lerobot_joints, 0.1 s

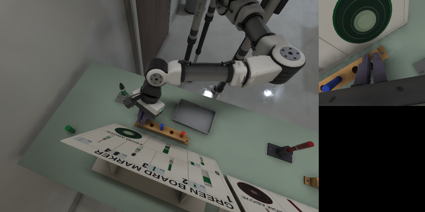R joints -47 93 92 108 -73 -73 123, 807 -73 59, 40 -6 -91, -14 -99 1, 7. Torso joints 628. Camera 974 95 644, -39 -22 -89, -52 86 2
{"j1.pos": -46.8, "j2.pos": 93.1, "j3.pos": 91.6, "j4.pos": 107.9, "j5.pos": -72.8, "j6.pos": -73.4, "j7.pos": 123.4, "grip.pos": 7, "t1.pos": 628.5}

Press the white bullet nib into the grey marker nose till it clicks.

{"j1.pos": -46.8, "j2.pos": 93.2, "j3.pos": 91.4, "j4.pos": 107.9, "j5.pos": -73.0, "j6.pos": -73.5, "j7.pos": 123.5, "grip.pos": 0, "t1.pos": 628.5}
